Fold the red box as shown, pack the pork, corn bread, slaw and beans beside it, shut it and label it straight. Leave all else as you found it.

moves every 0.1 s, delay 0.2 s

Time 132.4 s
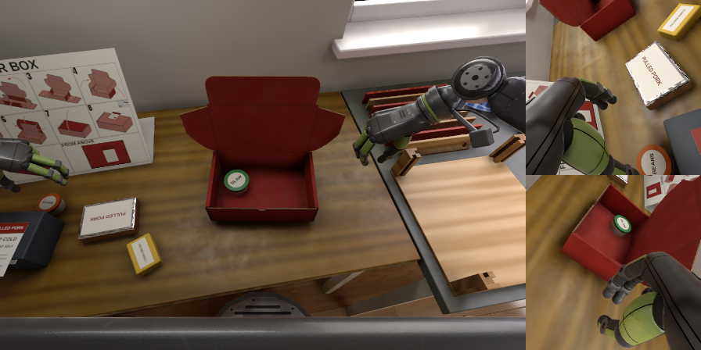C557 R561616335500600500400500503021t515528624i524564625m507565625r490540566l479539560e622565273 L366625321501600501403501477087t514504624i524403626m506402625r490460566l478461559e367556253 E500557

L497499498
hold
hold
hold
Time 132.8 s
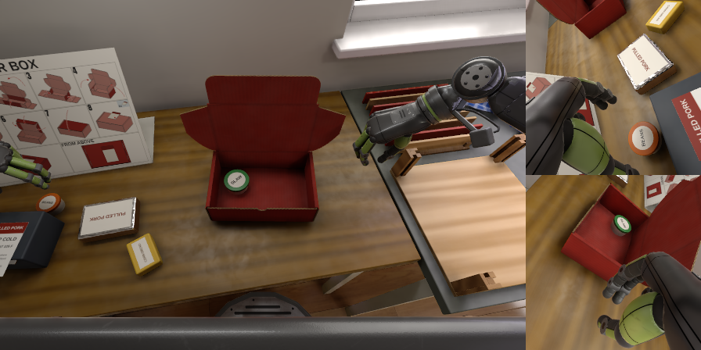C557 R561616335500600500400500503021t515528624i524564625m507565625r490540566l479539560e623565273 L361625320501600500402501479087t514504624i524403626m506402625r490460566l478461559e368557255 E500557

hold
L502499500
hold
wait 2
L503511499t501496500i500504500m500505500
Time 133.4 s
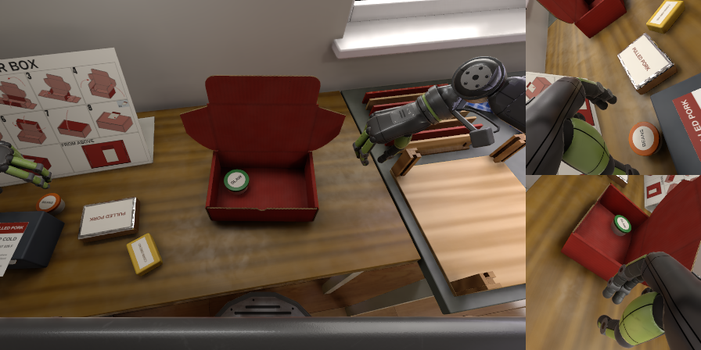C557 R561616335500600500400500503021t515528624i524564625m507565625r490540566l479539560e623565273 L361625320500600500402500479087t514504624i524403626m506402625r490460566l478461559e368557255 E500557

L505524499
L505530499t500496500i500504500
L504529499t500496500i500504500m500505500
L503529499t500496500m500505500
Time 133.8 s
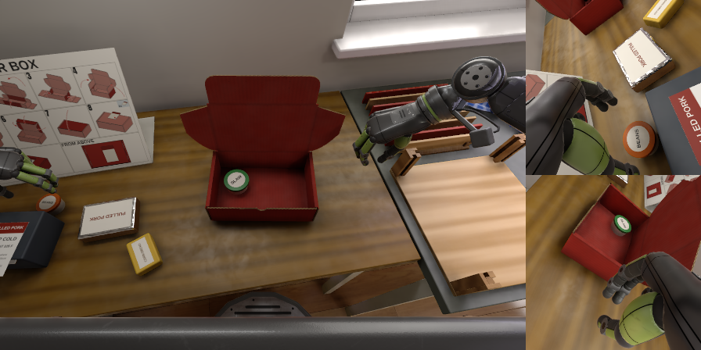C557 R561616335500600500400500503021t515528624i524564625m507565625r490540566l479539560e622565273 L363634320501600500402500479079t515500625i524407626m506406625r490460566l478461559e369560257 E500557

L502528499t500496500i500504500m500505500
L502521499t500496500i500503500m500505500
L501512499t500496500i500504500m500505500
L500505500t500496500i500504500m500505500
